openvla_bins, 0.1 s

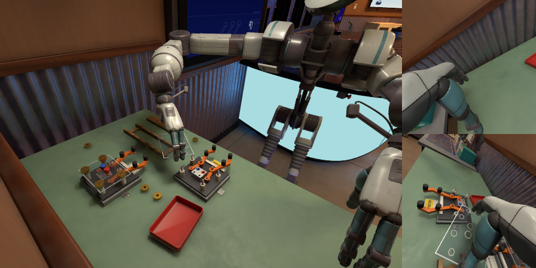R -105 43 820, -4 83 56, 33 54 -77, 119, tips 22 -28 144, 30 143 146, 6 143 147. L 296 183 392, -5 83 56, 55 -45 71, 119, tips 21 14 152, 30 -130 154, 6 -130 154. Base. Camera 600, 4 -83 -56

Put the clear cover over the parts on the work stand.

140 133 117 129 117 120 255 128 128 128 128 128 128 128 128 128 128 128 128 128 128 128 255 128 128 128 128 128 128 128 128 128 128 128 128
